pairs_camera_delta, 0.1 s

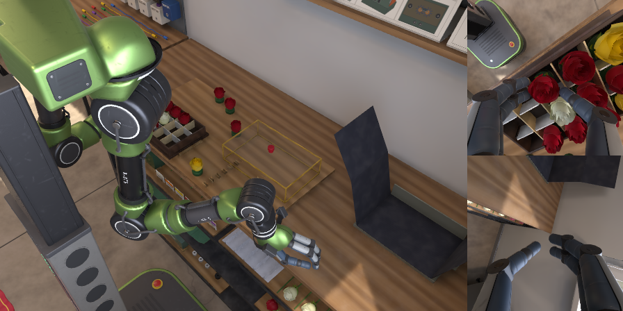R 182 255 1032, 78 56 28, 57 -45 -68, 13, tips 0 -15 146, 12 14 146, -12 14 147. L -314 -129 1673, 3 70 71, -6 -71 70, 46, tips 0 31 145, 12 -33 147, -12 -30 146. Base. Camera 1164, -3 -70 -71

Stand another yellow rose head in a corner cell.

R: position x=+0 y=+0 z=+0 grip=-1 thumb thumb_x=+0 thumb_y=+0 thumb_z=+0 index index_x=+0 index_y=+0 index_z=+0 middle middle_x=+0 middle_y=+0 middle_z=+0 | L: position x=+0 y=+0 z=+0 grip=+19 thumb thumb_x=+0 thumb_y=+10 thumb_z=+1 index index_x=+0 index_y=-7 index_z=+0 middle middle_x=+0 middle_y=-10 middle_z=+0 | base forward=+0 left=+0 turn_left=+0.0
